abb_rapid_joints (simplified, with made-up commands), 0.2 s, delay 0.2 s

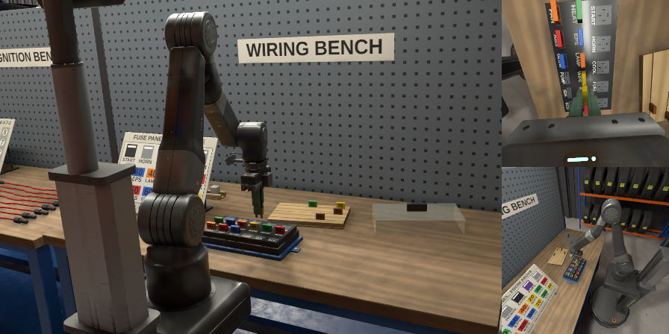R joints -10 33 103 -1 44 99, 476 8 117, 1 -1 -100, 100 2 1, 8. Torso joints 541. Base. Camera -799 -688 659, 84 47 -27, 47 -88 -6
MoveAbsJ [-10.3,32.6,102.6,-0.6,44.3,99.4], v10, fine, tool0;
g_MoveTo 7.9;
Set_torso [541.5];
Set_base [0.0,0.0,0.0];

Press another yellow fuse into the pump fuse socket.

MoveAbsJ [-13.8,32.3,110.4,0.1,37.1,103.7], v200, fine, tool0;
g_MoveTo 0.0;
